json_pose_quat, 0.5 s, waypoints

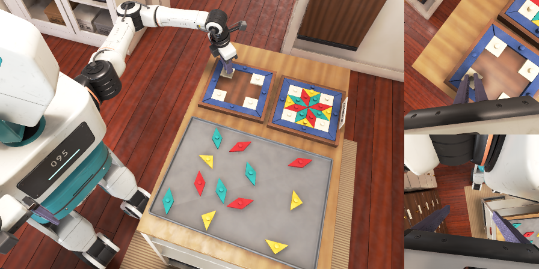R 213 -181 226, 0 0 -100, 0 100 0, 128. L 225 680 39, 12 23 -97, 88 -48 0, 14. Base. Camera 599 -67 936, -28 42 -86, 83 56 1
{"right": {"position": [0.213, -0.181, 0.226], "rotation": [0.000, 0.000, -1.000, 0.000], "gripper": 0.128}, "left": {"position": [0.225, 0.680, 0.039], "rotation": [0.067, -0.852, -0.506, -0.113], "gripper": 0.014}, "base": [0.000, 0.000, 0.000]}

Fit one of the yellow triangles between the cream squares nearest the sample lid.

{"left": {"position": [0.224, 0.681, 0.051], "rotation": [0.066, -0.852, -0.506, -0.113], "gripper": 0.029}}
